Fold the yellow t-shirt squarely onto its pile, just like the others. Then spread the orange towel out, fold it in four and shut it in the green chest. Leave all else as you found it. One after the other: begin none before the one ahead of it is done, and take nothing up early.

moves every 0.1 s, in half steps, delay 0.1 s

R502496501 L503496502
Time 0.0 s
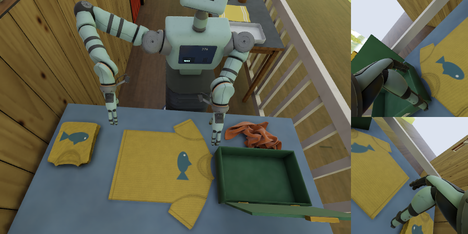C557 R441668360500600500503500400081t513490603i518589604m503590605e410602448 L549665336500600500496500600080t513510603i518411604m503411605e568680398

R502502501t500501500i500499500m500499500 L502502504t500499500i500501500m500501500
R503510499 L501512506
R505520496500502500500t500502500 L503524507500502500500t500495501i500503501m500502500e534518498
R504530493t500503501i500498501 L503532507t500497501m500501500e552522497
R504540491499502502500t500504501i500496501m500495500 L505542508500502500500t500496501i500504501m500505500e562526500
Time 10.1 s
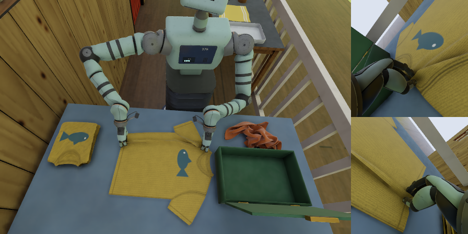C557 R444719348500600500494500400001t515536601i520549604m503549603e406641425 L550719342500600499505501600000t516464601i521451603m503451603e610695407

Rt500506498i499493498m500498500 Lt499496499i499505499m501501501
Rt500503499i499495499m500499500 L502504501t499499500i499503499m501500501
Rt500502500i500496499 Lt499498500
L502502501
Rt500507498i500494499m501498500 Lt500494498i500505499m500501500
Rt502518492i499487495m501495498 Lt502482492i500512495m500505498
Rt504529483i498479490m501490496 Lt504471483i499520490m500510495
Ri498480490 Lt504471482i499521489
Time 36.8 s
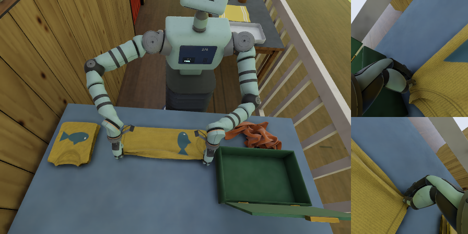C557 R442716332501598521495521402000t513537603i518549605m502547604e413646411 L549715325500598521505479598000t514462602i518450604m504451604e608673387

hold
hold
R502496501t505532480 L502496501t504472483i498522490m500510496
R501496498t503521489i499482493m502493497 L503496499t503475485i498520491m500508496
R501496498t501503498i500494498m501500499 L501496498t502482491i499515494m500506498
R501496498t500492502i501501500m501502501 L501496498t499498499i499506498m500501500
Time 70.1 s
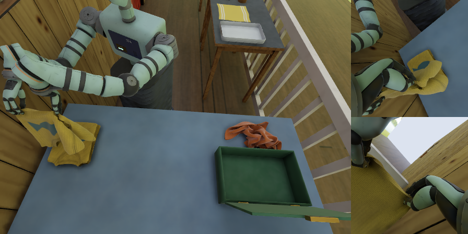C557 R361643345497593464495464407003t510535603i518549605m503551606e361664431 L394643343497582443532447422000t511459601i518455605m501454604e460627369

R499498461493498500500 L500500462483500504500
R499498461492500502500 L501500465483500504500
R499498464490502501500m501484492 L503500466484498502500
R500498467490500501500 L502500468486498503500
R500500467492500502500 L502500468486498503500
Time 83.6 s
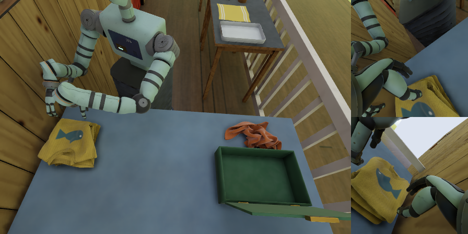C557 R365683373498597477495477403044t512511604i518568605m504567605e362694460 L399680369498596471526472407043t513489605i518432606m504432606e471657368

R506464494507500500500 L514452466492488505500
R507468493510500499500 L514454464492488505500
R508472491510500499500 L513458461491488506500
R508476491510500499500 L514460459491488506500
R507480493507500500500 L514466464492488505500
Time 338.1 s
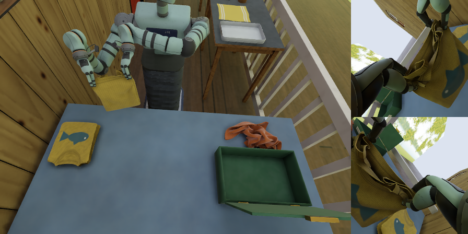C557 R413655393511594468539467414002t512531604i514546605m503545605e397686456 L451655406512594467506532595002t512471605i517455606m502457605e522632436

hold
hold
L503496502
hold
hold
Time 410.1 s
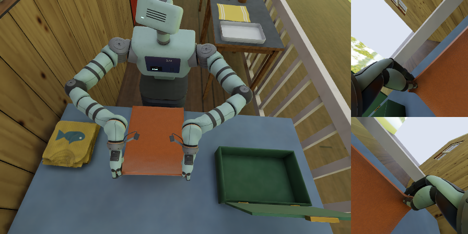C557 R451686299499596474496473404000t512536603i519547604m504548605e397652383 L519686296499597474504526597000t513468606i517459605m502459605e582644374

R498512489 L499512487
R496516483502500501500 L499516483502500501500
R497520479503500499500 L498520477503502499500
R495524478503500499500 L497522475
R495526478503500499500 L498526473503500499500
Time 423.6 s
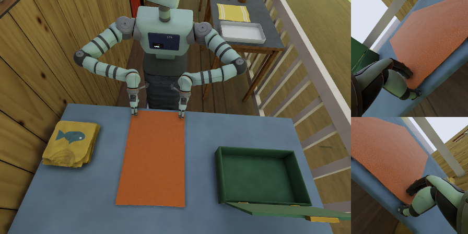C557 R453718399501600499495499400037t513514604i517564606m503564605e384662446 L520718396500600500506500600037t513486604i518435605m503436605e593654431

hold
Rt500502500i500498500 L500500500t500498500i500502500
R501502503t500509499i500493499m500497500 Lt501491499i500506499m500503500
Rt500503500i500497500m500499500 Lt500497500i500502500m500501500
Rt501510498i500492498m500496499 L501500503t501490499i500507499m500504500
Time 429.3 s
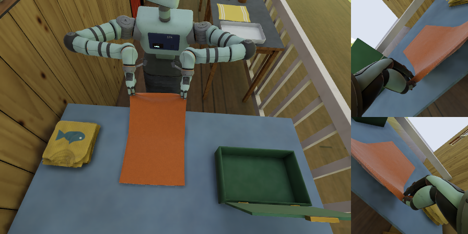C557 R454681405500600500495500400002t515536603i519550605m504550605e382638447 L520680401500600500505500600001t512465602i517451604m503450604e596631435

R500452507 L500452507
R500452507 L500452507
R500452507 L500452507
R501458506 L500458507
R501464506 L501466506
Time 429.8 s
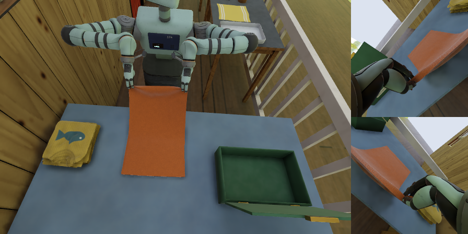C557 R454668406500600500495500400002t515536603i519550606m504550605e382630449 L520668402500600500505500600001t512465602i517451604m503450604e596623438

R501472506 L500472504
R501480503 L500480504
R501488503 L501488503
hold
hold
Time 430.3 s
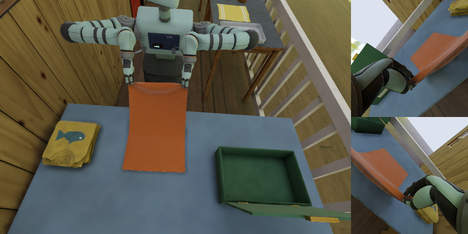C557 R454663406500600500495500400002t515536603i519550606m504550605e383627450 L520663403500600500505500600001t512465602i517451604m503450604e596620439

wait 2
B506500500
B518501500
B531501500
B542501500
L499502490 B549502500
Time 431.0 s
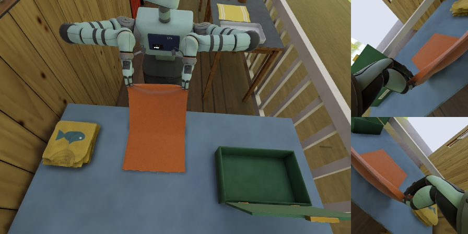C557 R454662401500600500495500400002t515536603i519550606m504550605e383627442 L520662397501600500505500600001t512465602i517451604m503450604e595620431

B551502500
B548501501
B540501501
B528501500
B515501500
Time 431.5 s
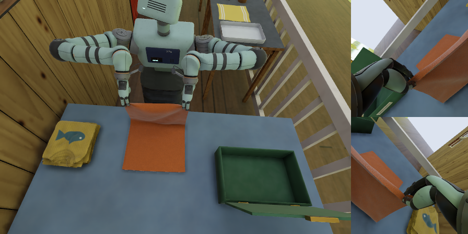C557 R453664372500600501495501400002t515536603i519550606m504550605e382626416 L520663369500600501505499600001t512465602i517451604m503450604e595620406

hold
hold
hold
hold
hold
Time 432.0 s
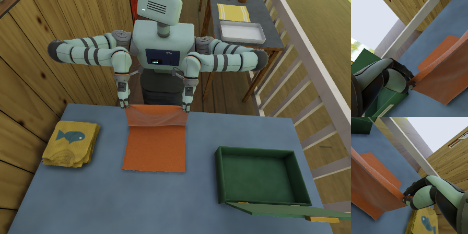C557 R453663371500600500495500400002t515536603i519550606m504550605e382626413 L520662367500600500505500600001t512465602i517451604m503450604e595620403

hold
hold
hold
R501496503 L501496503
R500500496 L500500496
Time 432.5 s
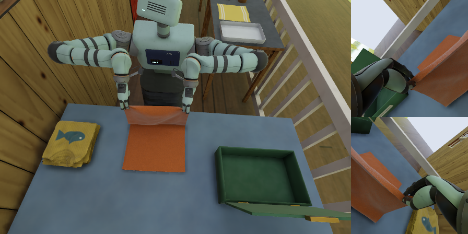C557 R453663370500600500495500400002t515536603i519550606m504550605e382626413 L520663366500600500505500600001t512465602i517451604m503451604e595620402

R500506488 L501506487
R500510478502500501500 L501510479502500501500
R501512472503500499500 L500512474
R502516468 L502516468503500499500
R500520462503500499500 L500518462
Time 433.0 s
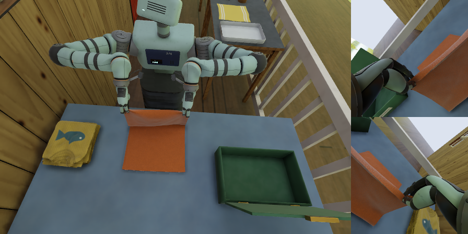C557 R453666365500600502495502400002t515536603i519550605m504550605e383629411 L520666361500600501505499600001t512465602i517451604m503451604e595623401

R499522461 L500522462502500501500
R499522461503500499500 L502524461502502501500
R500524462 L500524462503500499500
R499526464503500499500 L499526464503500499500
R498526466503500499500 L498526463502500501500
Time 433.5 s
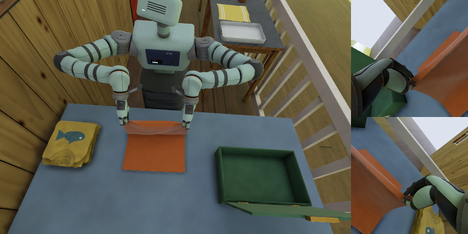C557 R453673354500600505495505400002t515536603i519550605m504550605e386635406 L520672350501600505505495600001t512465602i517451604m503451604e592629397

R498528466503500499500 L498528466504500500500
R498528466503500499500 L498528466504500500500
R498530466503500499500 L498530466503500499500
R497530467503500499500 L499530468503500499500
R499530468504500500500 L499530468503500499500
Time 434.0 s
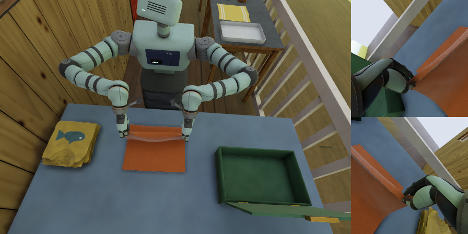C557 R453681343501600509495509401002t515536603i519550605m504550605e390642402 L520681340501600509505491599001t512465602i517451604m503451604e588635393

R499530468 L498532470504500500500
R498534470503500499500 L500534471504500500500
R498536473504500500500 L500534471
R498534473504500500500 L498536473503500499500
R499536476503500499500 L497536475504500500500
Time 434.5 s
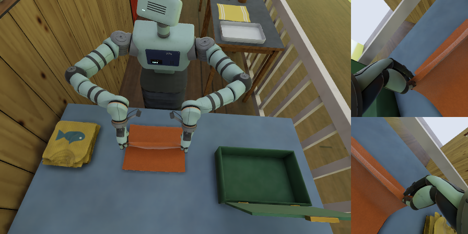C557 R452691334501599514495514401002t515536603i519550605m504550605e395649399 L519691331501599513505487599001t512465602i517451604m503451604e584642389

R499538476503500499500 L499538476504500500500
R498538477504500500500 L498538477504500500500
R499538480504500500500 L500538478504500500500
R499534483503500499500 L499532483503500499500
R500528486503500499500 L499528487503500499500
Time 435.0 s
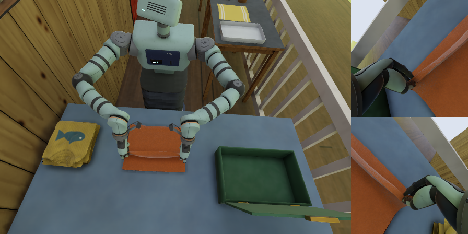C557 R452703327501598519495519402002t515536603i519550605m504550604e400655396 L519703323501598519505481598001t512465602i517451604m503451604e578650386

R498520492 L501520491
R500512496500500500500 L500512496
R501504498 L501504498
hold
hold
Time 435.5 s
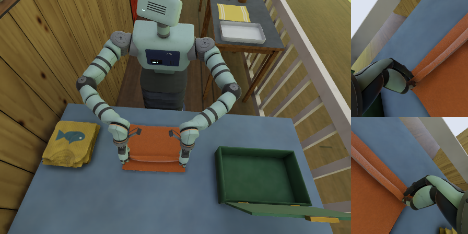C557 R452708324501598520495520402002t515536603i519550605m504550604e403658395 L519708321501598520505480598001t512465602i517451604m503451604e575653386

hold
R500500500503500499500 L498502499503500499500
R499504497 L499506494
R499506494503500499500 L498506492503500499500
R499506494503500499500m500494498 L500506493504500500500
R500506496503500499500 L500506493504500500500
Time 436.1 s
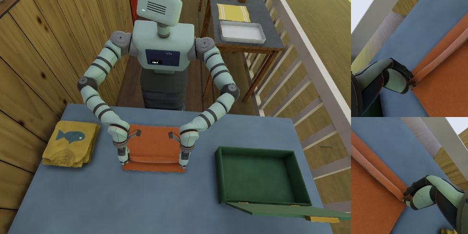C557 R452710323501597522495522403002t515536603i519550605m504550604e404659394 L519710319501598522505478597001t512465602i517451604m503451604e573654385

R499506497504500500500 L500506493503500499500
R499504497 L500504493503500499500
R500504496503500499500 L499504494503500499500
L499502497
R499498502
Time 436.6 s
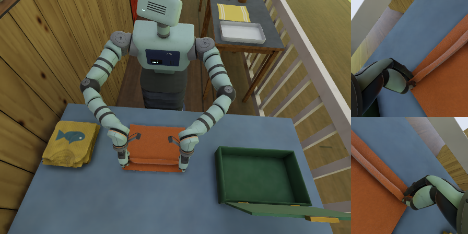C557 R452712321502597526495526404002t515535603i519550605m503550605e408660393 L518712317501597526505474596001t512465602i517451604m503451604e569656384

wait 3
Rt500513494i498488495m500496498 Lt502489496i500509497m500504499
Rt499502499i499495498m500499499 Lt501499499i500503499m501500500
Rt498493501i499501500m500502500 Lt500507502i500498501m500497501
Rt498491501i500503500m500503500 Lt500509502i500496501
Rt498491501m500503501 Lt500509502m500497501
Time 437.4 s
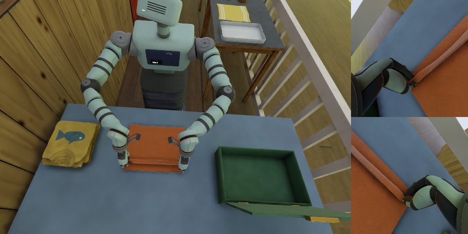C557 R452712321502597526495526404004t514534603i518550605m503550605e408660393 L518713316502597526505474596003t513467603i517451605m504450604e568656384

Rt499494501m500501501 Lt500505501
Rt500493500i500506500m500506500 Lt500507500i500494500m500494500
Rt500494500i500507500m500506500 Lt500506500i500494500m500494500
hold
Ri500503500
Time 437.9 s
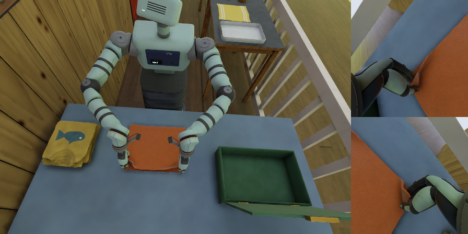C557 R452712321502597526495526404021t512522604i518556605m503556605e408660393 L518713316502597526505474596021t512478605i517444605m503444605e568656384

Lm500499500
Rt500499500i500501500m500501500
Rt500493500i500506500m500507500 Lt500506500i500494500m500494500
Lt500507500i500493500m500493500
hold
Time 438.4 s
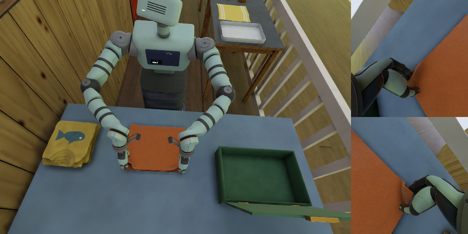C557 R452712321502597526495526404027t512520604i518559605m503559605e408660393 L518713316502597526505474596026t512480605i517442606m503441605e568656384

hold
hold
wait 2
R501494498t501499500i500501500m500501500 L501492498i500499500m500499500
R502488494497500501500t501498500i500503500m500502500 L500488493497500501500t500502500i500498500m500498500
R501482491494500501500 L499482490494500501500
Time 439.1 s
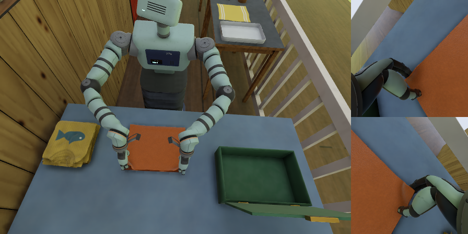C557 R452712321502597526495526404039t512513604i518565605m503566605e408660393 L518712316501597526505474596039t512487605i517435606m503434605e568656384

R499478490492500502500t500497500m500502500 L499476490493500500500i500498500
R499468494490500501500i500502500 L502468494490498501500t501502500i500498500m500498500
R498460499488500500500t500497500m500502500 L501460498487500501500t501503500i500498500m500498500
R501458503487500501500 L502456501488500500500i500498500m500498500
R501458503487500501500i500501500 L501458503488500500500t500502500
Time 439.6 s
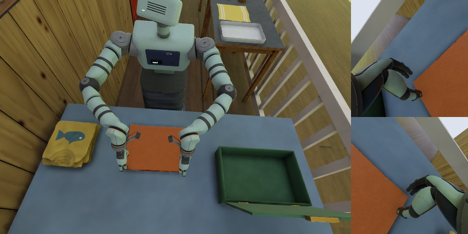C557 R451706318501598518495518402046t513510604i518568605m503568605e407658393 L518706313501598518505482598045t513489605i518432606m503432605e570653384

R501462503490500501500 L501464503490500501500
R501470503494500498500 L498470503493500500500
R501476503496500500500 L501476503496500500500
R501482503 L501482503497500501500
R499488502497500501500 L501488503497500501500
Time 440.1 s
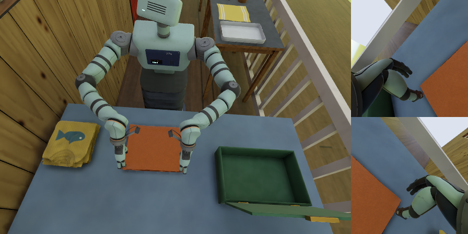C557 R452697318501600510495510401048t513509604i518569605m503569605e404654394 L518697313501599510505490599047t513491605i518431606m503431605e573649385

hold
hold
hold
B497503500
B488511501
